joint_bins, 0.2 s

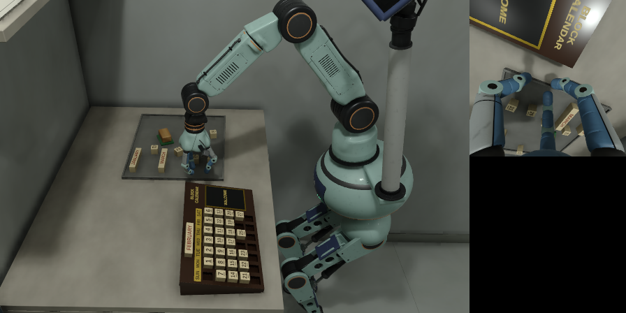R joints -8 22 102 -1 44 18, 471 72 75, 3 2 -100, 99 -16 3, 30, tips 0 -38 147, 13 7 147, -13 8 147. Torso joints 198. Base. Camera 443 1186 960, -7 -80 -60, -100 7 2

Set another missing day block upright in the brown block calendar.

148 137 113 133 136 61 53 128 128 128 128 128 128 128 128 128 128 128 128 128
